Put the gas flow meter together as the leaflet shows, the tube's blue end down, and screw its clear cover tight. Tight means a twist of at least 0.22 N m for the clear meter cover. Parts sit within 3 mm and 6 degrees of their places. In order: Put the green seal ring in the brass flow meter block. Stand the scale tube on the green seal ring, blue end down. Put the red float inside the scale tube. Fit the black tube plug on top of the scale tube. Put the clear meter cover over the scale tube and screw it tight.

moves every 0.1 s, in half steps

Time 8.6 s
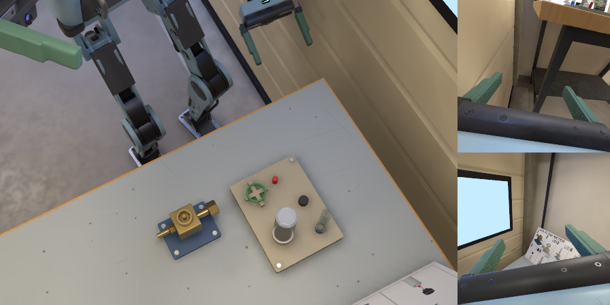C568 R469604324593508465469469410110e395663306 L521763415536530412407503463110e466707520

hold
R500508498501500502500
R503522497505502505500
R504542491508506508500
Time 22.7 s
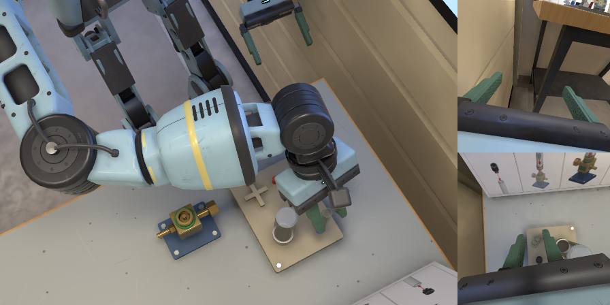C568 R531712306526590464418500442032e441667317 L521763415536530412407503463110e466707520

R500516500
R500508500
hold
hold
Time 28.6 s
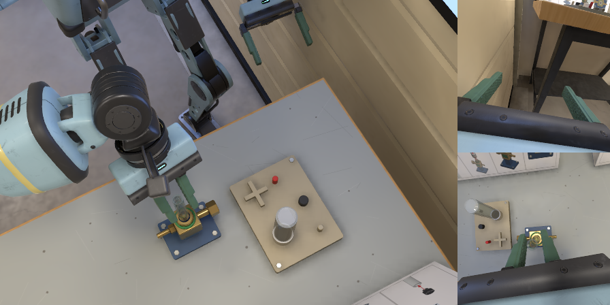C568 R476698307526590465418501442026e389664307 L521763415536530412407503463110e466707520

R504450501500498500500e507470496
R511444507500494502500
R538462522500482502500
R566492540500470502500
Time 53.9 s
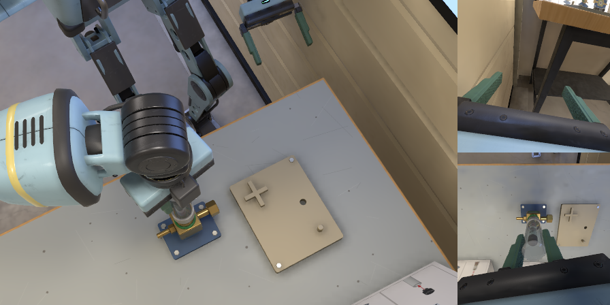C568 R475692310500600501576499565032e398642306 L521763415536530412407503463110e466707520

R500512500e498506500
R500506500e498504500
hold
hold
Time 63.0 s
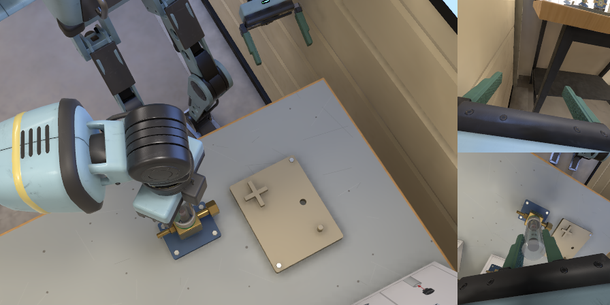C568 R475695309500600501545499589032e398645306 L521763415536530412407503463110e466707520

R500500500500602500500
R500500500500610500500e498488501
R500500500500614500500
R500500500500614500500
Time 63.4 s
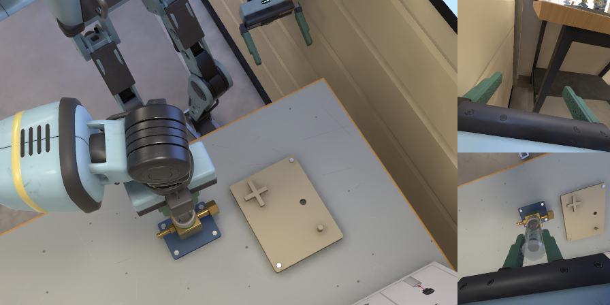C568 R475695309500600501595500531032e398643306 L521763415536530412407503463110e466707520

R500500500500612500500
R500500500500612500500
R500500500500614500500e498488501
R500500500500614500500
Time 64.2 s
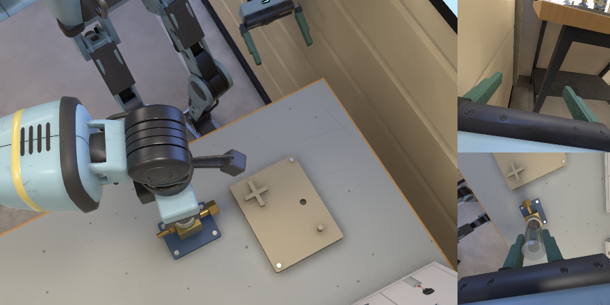C568 R475695309500600502522501402032e398641306 L521763415536530412407503463110e466707520

R500500500500612502500
R500500500500612502500
R500500500500614500500e500488502
R498500500500614502500
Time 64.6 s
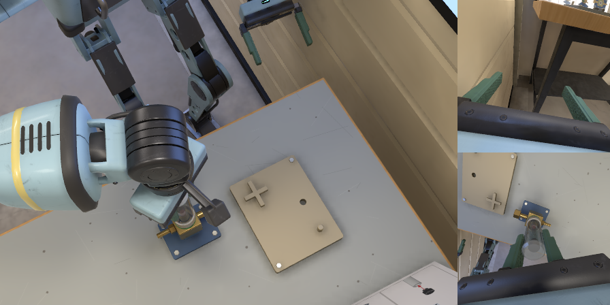C568 R475696309500600502443501418032e398639306 L521763415536530412407503463110e466707520

R500500500500612502500
R498500500500612502500
R498500500500614502500e501486502
R498500500500612502500
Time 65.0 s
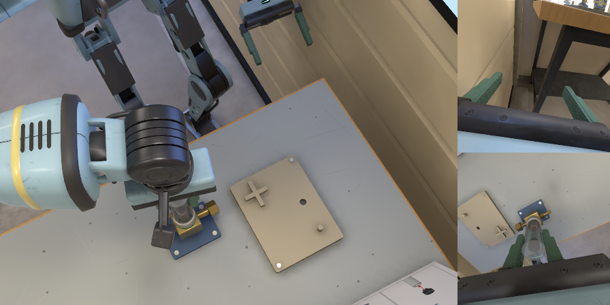C568 R475696309500600501401501487032e398637307 L521763415537530412407503463110e466707520

R498500500500614502500
R498500500500614502500
R498500500500610502500
R498500500500594502500e501488502
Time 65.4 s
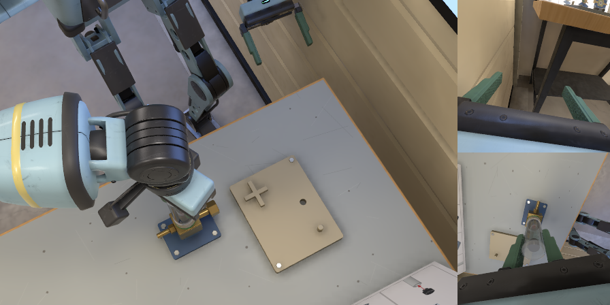C568 R475696309500600501423499564032e398636307 L521763415536530412407503463110e466707520

R498500500500572502500
R498500500500540502500
R498500500500516502500
hold
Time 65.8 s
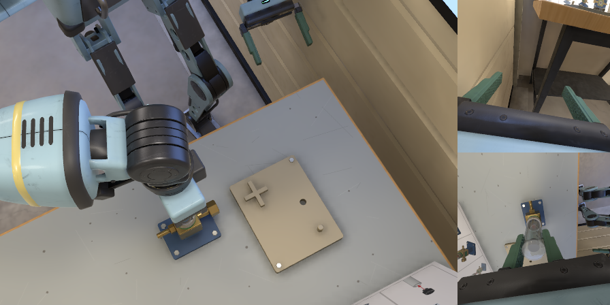C568 R475696309500600501450499587032e398635307 L521763415536530412407503463110e466707519

hold
R498500500500498502513
hold
hold
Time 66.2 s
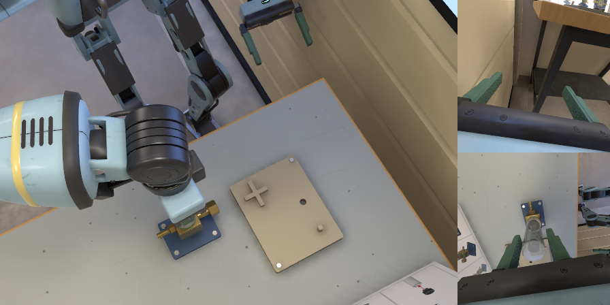C568 R475696309500600501450499586045e398635307 L521763415536530412407503463110e466707519

R500500500500500500500
R500500500500496500500
R500500500500472500500
R502500500500444500500
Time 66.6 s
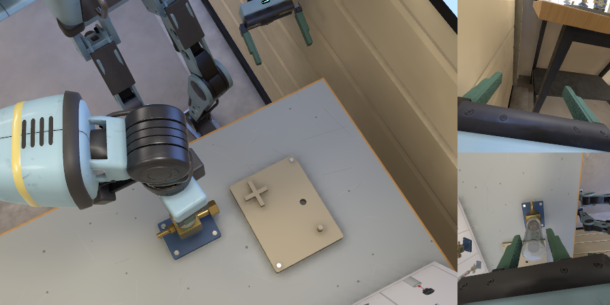C568 R475696309500600501438499578045e398635307 L521763415536530412407503463110e466707519

R502500500500416500500
R500500500500398500500e502506499
R498502500502390500500
R500500500502388500500
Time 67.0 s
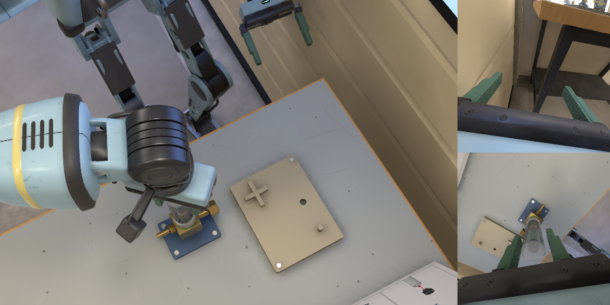C568 R475696309500600502401499515045e398637307 L521763415536530412407503463110e466707520

R500498500500388500500e498504500
R500500500500388500500
R502500500500388500500
R500504500500388500500
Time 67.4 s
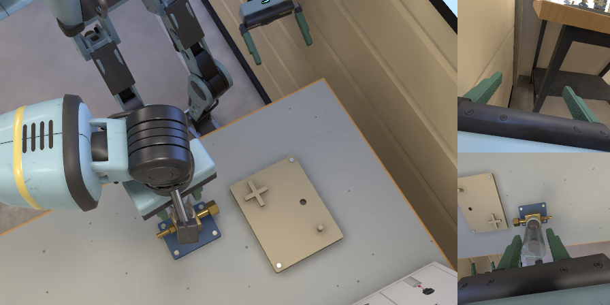C568 R475696309500600501429500429045e398639306 L521763415536530412407503463110e466707519

R500498500500386500500
R500500500500388500500e498502500
R500500500500388500500
R500500500502388500500
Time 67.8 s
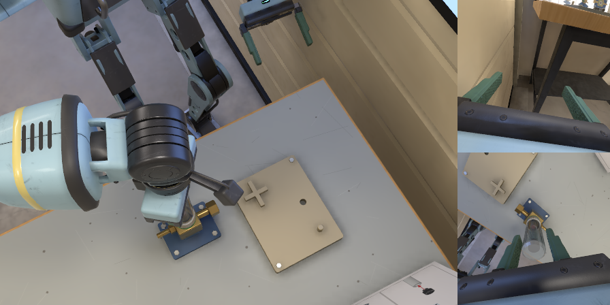C568 R475696309500600501495501400045e398640306 L521763415536530412407503463110e466707519

R500500500502388500500
R500500500500388500500e498502500
R500500500500388500500
R500500500500386500500
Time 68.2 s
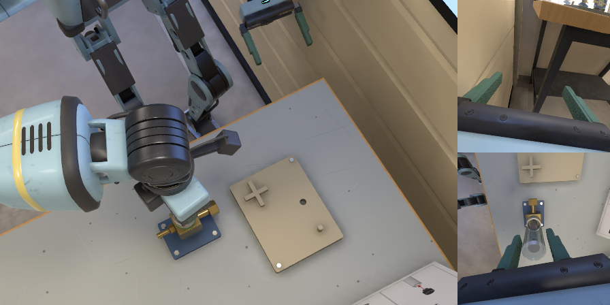C568 R475696309500600501570501429045e398641306 L521763415536530412407503463110e466707520

R500500500500386500500
R500500500500388500500
R500500500502388500500e500500500
R500500500502388500500
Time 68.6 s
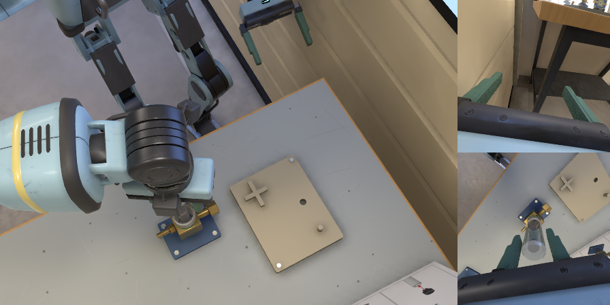C568 R475696309500600502599500514045e398643306 L521763415536530412407503463110e466707520

R502500500500388500500
R500500500500388500500
R500500500500388500500
R500500500500390500500e500500500
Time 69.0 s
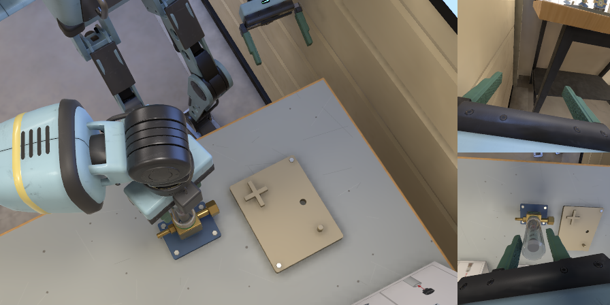C568 R475696309500600501565499576045e398645306 L521763415536530412407503463110e466707520

R500500500500404502500
R502500500500428500500
R502500500500460500500
hold
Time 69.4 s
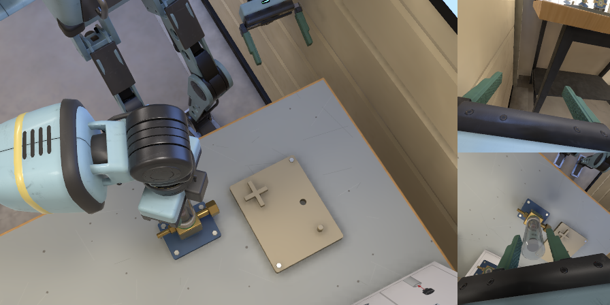C568 R475696309500600501526499597045e398645306 L521763415536530412407503463110e466707520

hold
R500500500500500500500
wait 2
R498502500500500500460
R498500500500500500460
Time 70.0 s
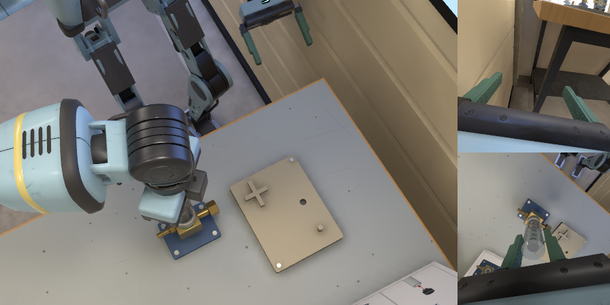C568 R475696309500600501525499597033e398645306 L521763415536530412407503463110e466707520

R500500500500500500463
hold
R500500502500506500500
R500500502500528500500
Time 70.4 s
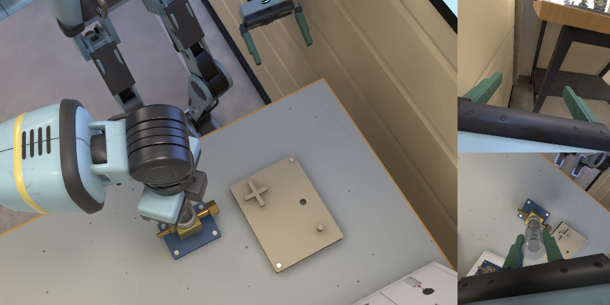C568 R475696309500600501529499596032e398645306 L521763415536530412407503463110e466707520

R500500502500556500500
R500500502500584500500
R500500502500602500500e498490501
R500500502500610500500
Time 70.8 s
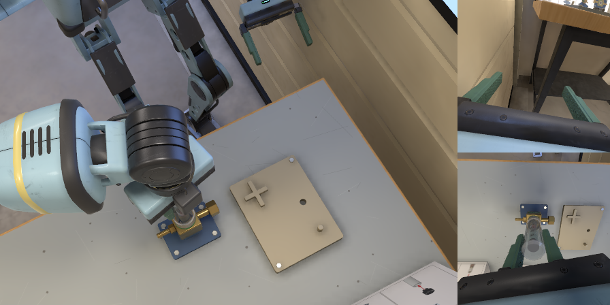C568 R475696309500600501581499559032e398645306 L521763414536530412407503463110e466707520

R500500502500614500500
R500500502500614500500
R501500502498614500500e502492500
R501500502498614500500
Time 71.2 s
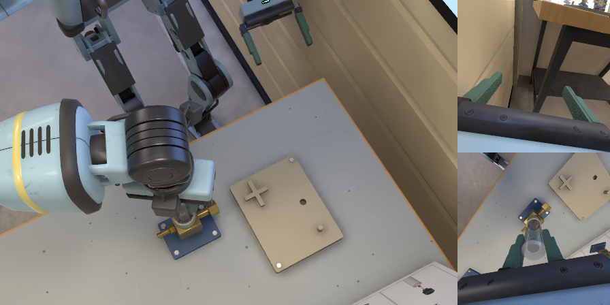C568 R475696309500600501598500480032e398643306 L521763414536530412407503463110e466707519

R501500502498612500500
R501500502498612500500e500486502
R501500502498614500500
R501500502498612500500
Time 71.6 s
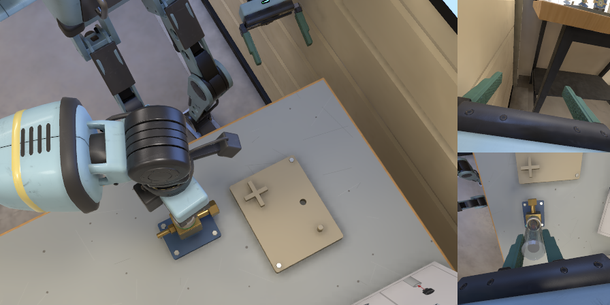C568 R475696309500600502551501414032e398642306 L521763415536530412407503463110e466707520

R502500500498614501500
R502500500500614502500e504492501
R502500500500614500500
R502500500498614500500
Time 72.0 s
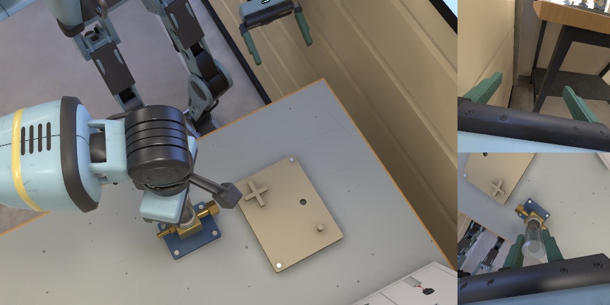C568 R475696309500600502471501404032e398641306 L521763415537530412407503463110e466707520

R502500500498612500500e500488502
R502500500500614502500
R502500500500614502500
R500500500500614502500e500488502
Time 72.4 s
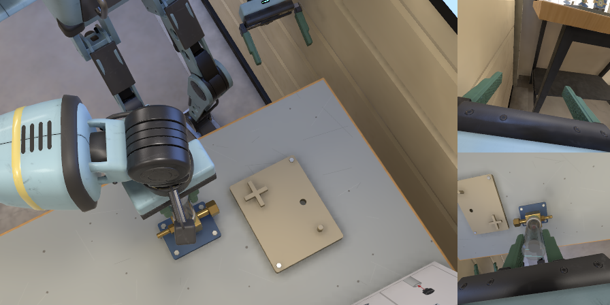C568 R475696309500600502409501458032e398639307 L521763415536530412407503463110e466707520

R500500500500612502500
R500500500500612502500
R500500500500614502500
R500500500500612502500e501486502
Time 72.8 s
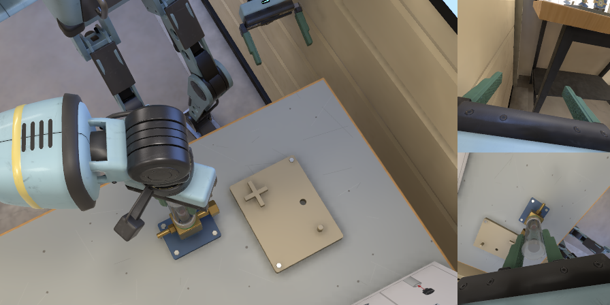C568 R475696309500600501408500539032e398637307 L521763415537530412407503463110e466707520

R500500500500608502500
R500500500500594502500
R500500500500574502500
R500500500500542502500
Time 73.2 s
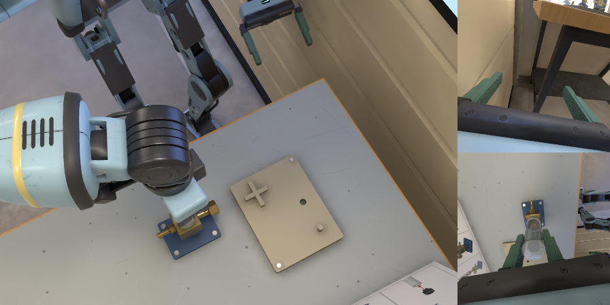C568 R475696309500600501448499585032e398635307 L521763415536530412407503463110e466707520

R498500500500514502500
hold
hold
R500500500500500502513
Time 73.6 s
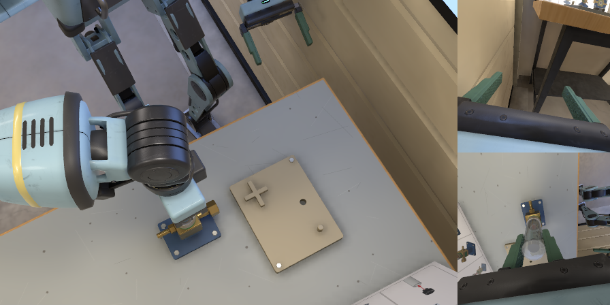C568 R475696309500600501450499586033e398635307 L521763415536530412407503463110e466707520

hold
hold
R500500500
R500500500500486500500
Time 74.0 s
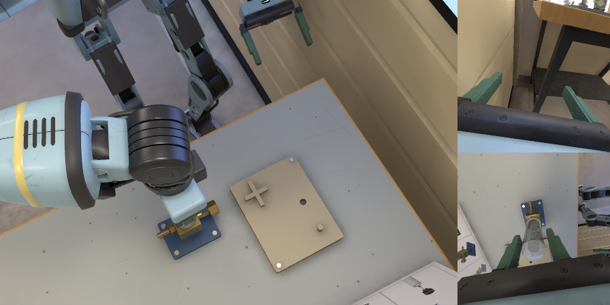C568 R475696309500600501449499586045e398635307 L521763415536530412407503463110e466707520

R500500500500462500500
R500500500500434500500
R500500500500412500500e498502500
R498500500500400500500
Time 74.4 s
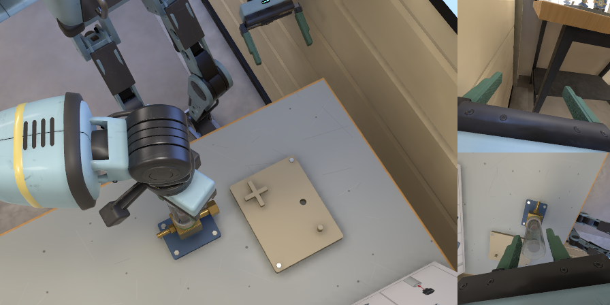C568 R475696309500600501412500548045e398636307 L521763415536530412407503463110e466707520

R498500500500398500500
R500502500502398500500
R500500500500396500500
R500500500500396500500e498502500
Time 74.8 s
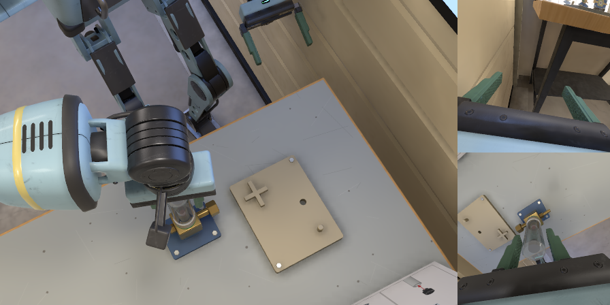C568 R475696309500600501403500474045e398639307 L521763415536530412407503463110e466707520

R500500500500396500500
R500500500500398500500
R500500500500396500500
R500500500500396500500
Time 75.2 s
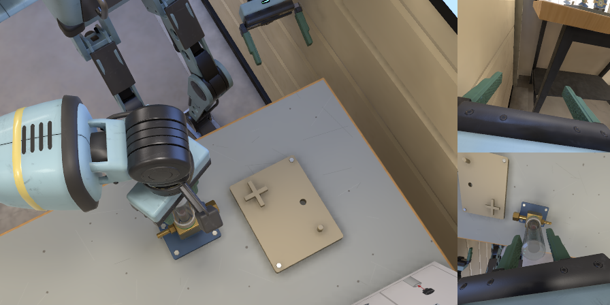C568 R475696309500600501448501414045e398640306 L521763415536530412407503463110e466707520

R500500500500394500500e500500500
R500500500500396500500
R500498500500396500500
R500502500502396500500
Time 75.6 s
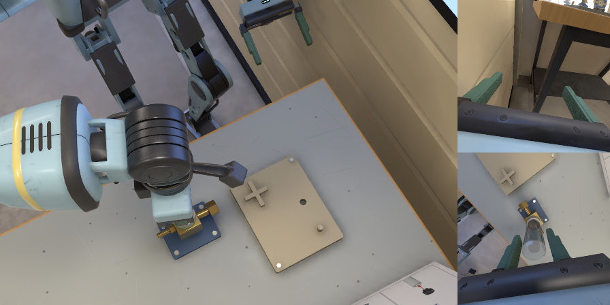C568 R475696309500600501523501403045e398641306 L521763415536530412407503463110e466707520

R500500500500396500500
R500500500500396500500e500502500
R500500500500396500500
R500500500500406500500
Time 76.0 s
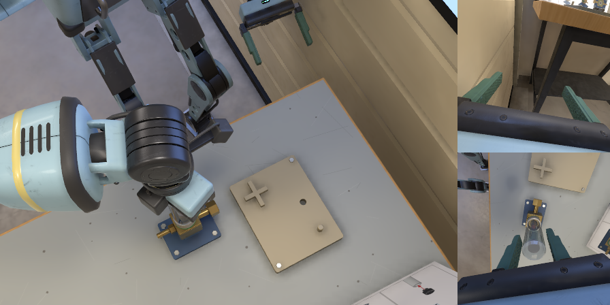C568 R475696309500600501584501445045e398642306 L521763415536530412407503463110e466707520

R498502500500422500500
R498500500500446500500
R500500500500476502500
hold
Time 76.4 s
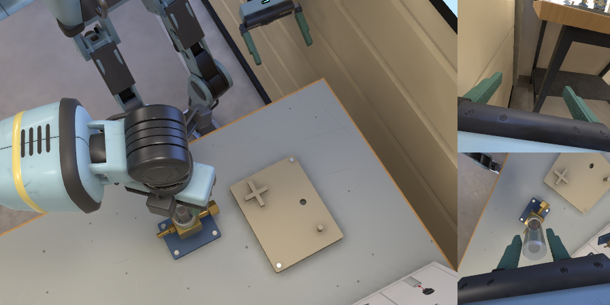C568 R475696309500600501597501475045e398643306 L521763415536530412407503463110e466707520

R500500500500500500500
R500500500
hold
R500500500500500500460
R500500500500500500460
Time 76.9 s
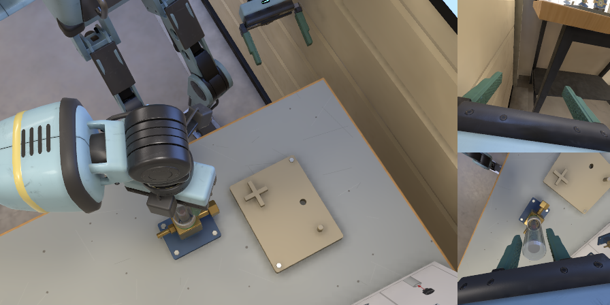C568 R475696309500600501597500475037e398643306 L521763415536530412407503463110e466707520

R500500500500500500460
R498500501500500500467
hold
hold
R498500501500514500500
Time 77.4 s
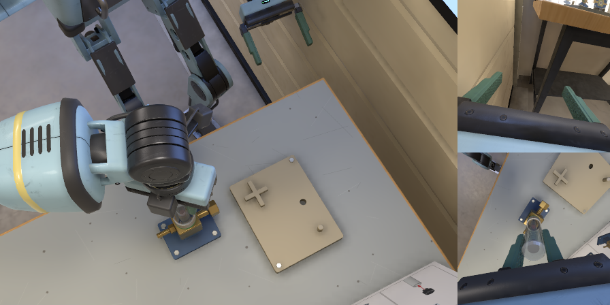C568 R475696309500600501597500475032e398643306 L521763415536530412407503463110e466707520

R498500501500538500500
R498500501500564500500e498490501
R498500501500588500500
R498500501500600500500
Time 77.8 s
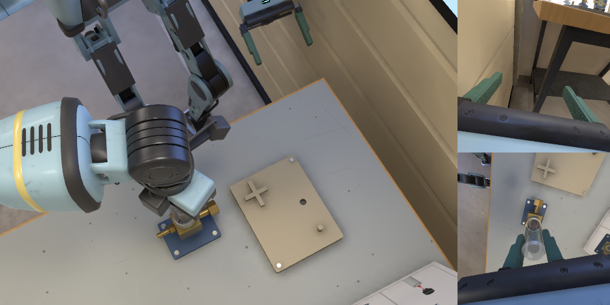C568 R475696309500600501577501437032e398642306 L521763415536530412407503463110e466707519

R498500501500604500500
R498500501500602500500e498488501
R498500501500604500500
R498500500500604500500
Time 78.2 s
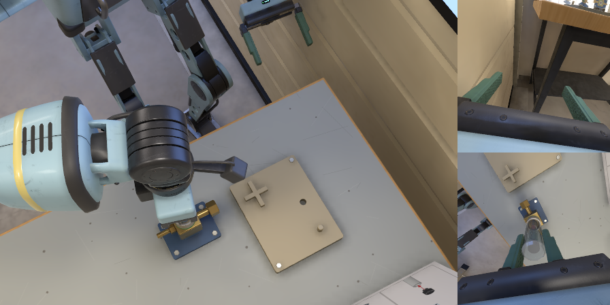C568 R475696309500600501513501401032e398641306 L521763415536530412407503463110e466707520

R498500500500604500500
R498500500498604500500
R498500500498606500500e500488502
R498500500498604500500
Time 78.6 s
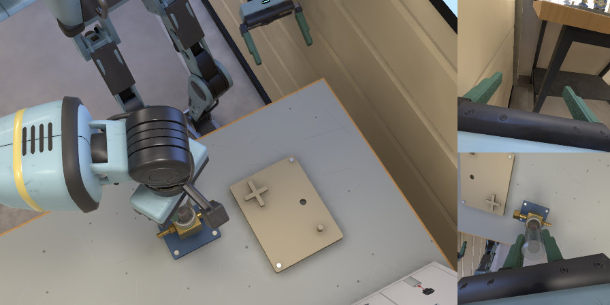C568 R475696309500600502441501419032e398640306 L521763415536530412407503463110e466707520

R498500500498604500500
R498500500498604500500
R498500500498604500500e500490502
R498500500498596501500
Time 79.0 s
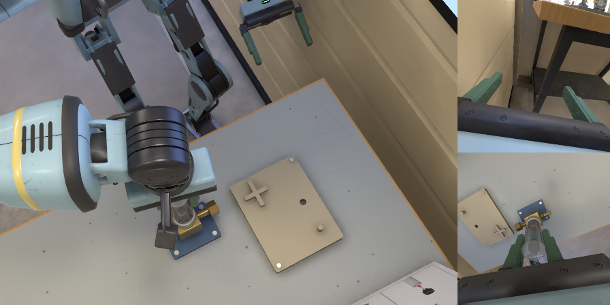C568 R475696309500600502402500482032e398638307 L521763415536530412407503463110e466707520

R498500500498580501500
R498500500498554501500
R498500500498526501500
hold
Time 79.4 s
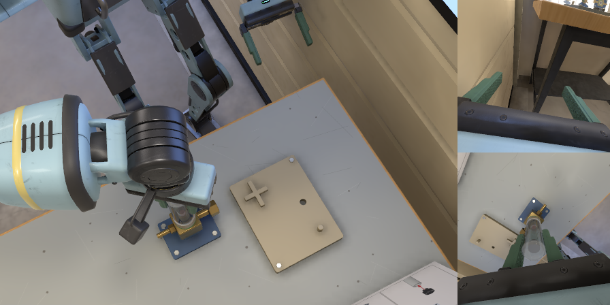C568 R475696309500600502402500522032e398638307 L521763415536530412407503463110e466707520

hold
R498500500500520502500
R498500500500538502500
R498500500500548502500e500488502
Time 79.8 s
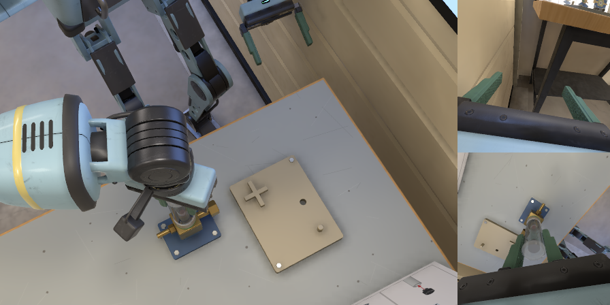C568 R475696309500600501406500533033e398638307 L521763415536530412407503463110e466707520

R498500500500546500500
R498500500500530500500
hold
hold
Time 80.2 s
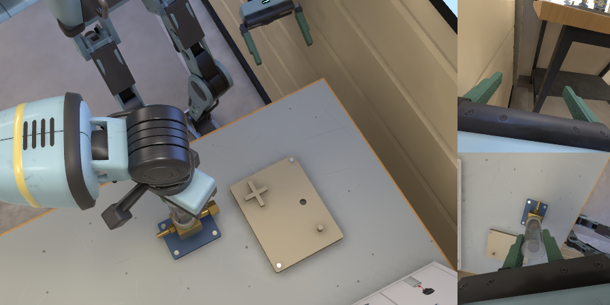C568 R475696309500600501415500552032e398636307 L521763415536530412407503463110e466707520

R496500499500502500520
hold
R498500500500502500500
hold
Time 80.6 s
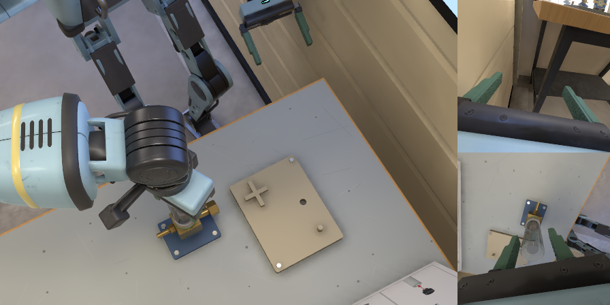C568 R474696309500600501415499553052e398636307 L521763415536530412407503463110e466707520

R502498500
R500488500
R500474500
R500458498498498500500
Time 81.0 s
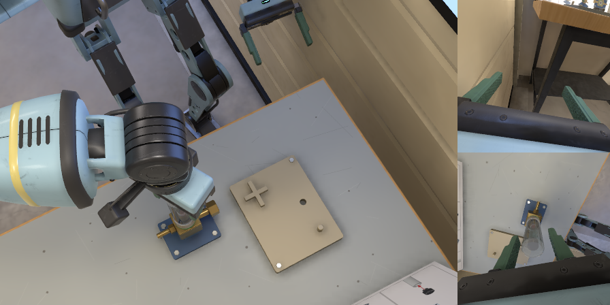C568 R475694309500600501415499553052e398635307 L521763415536530412407503463110e466707520

R500446498493496494500
R503440497485488486500
R503442495478480480500
R503446497477478478500
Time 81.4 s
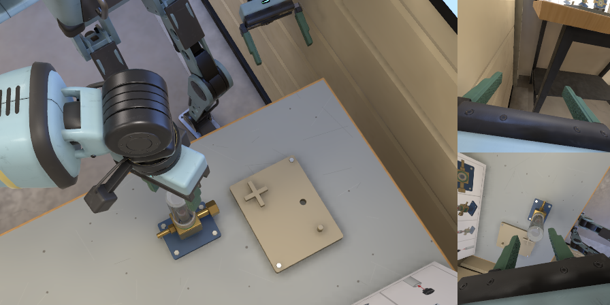C568 R475682308509599491412512545052e393631309 L521763415536530412407503463110e466707520

R502454499479482478500
R500460500482484481500
R498468501487488486500
R497474503490492491500
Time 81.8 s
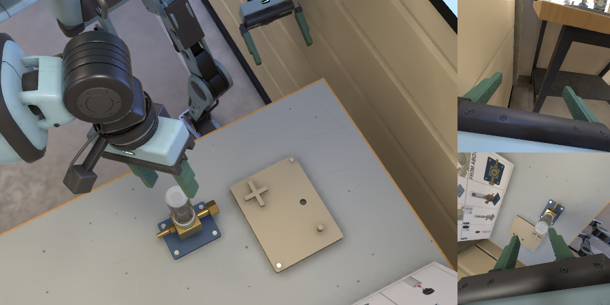C568 R475673308525595480410530532052e386630310 L521763415536530412407503463110e466707520

R499482504493494494500e488490505
R500490500
hold
hold
